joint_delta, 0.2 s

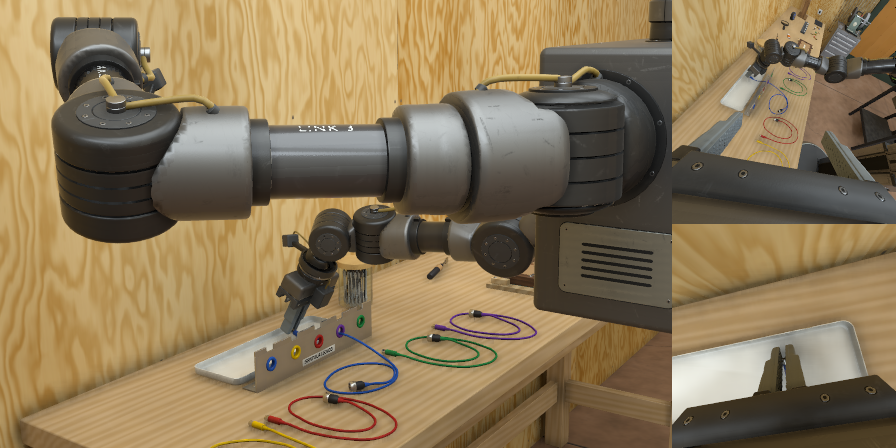R joints 49 2 -17 47 -18 -64 -148, 772 -192 28, 48 0 -88, 1 -100 0, 7. L joints 89 52 -69 96 -65 35 -109, 552 209 366, 4 -81 -59, -98 -15 13, 110. Torso joints 790. Camera -243 1011 570, 59 -78 -22, -80 -60 -2

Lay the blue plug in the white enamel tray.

R504499494482506515498493 L500499500499500500500500
